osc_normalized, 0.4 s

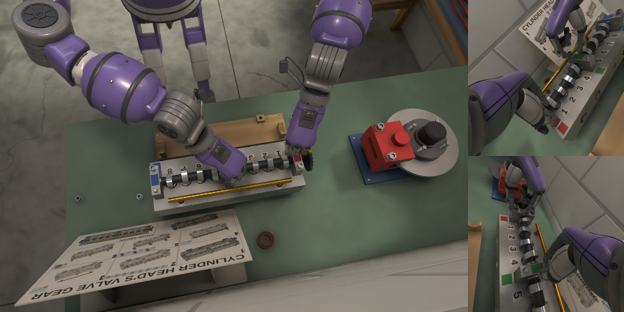R 608 103 159, 1 0 -100, 63 78 0, 9, tips 15 30 124, 15 64 126, 6 43 74, -10 40 66. L 571 264 158, 0 1 -100, -90 44 0, 8, tips 15 -30 124, 15 -64 126, 7 -44 74, -10 -40 66. Base. Camera 843 51 868, -35 9 -93, 19 98 3

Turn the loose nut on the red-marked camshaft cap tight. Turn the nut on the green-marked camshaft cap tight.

[0.196, -0.036, 0.002, 0.000, 0.000, 0.000, 0.82, 0.000, 0.000, 0.000, 0.000, 0.000, 0.000, 0.000, 0.000, 0.000, 0.000, 0.000, 0.000, -0.015, 0.204, 0.003, 0.000, 0.000, 0.000, 0.83, -0.008, 0.000, -0.002, 0.000, 0.000, 0.000, 0.000, 0.000, 0.000, 0.000, 0.000, 0.000, 0.000, 0.000, 0.000]
